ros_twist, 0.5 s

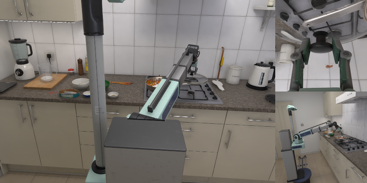R 811 -334 221, 51 -18 -84, 33 94 -1, 40. Base. Camera -663 0 692, 91 5 -41, 6 -100 2

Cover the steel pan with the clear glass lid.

twist: {linear: {x: 0.003, y: 0.238, z: 0.000}, angular: {x: -0.01, y: -0.02, z: 0.22}}
gripper: {position: 0.001}
cmd_vel: {linear: {x: 0.000, y: 0.000}, angular: {z: 0.000}}
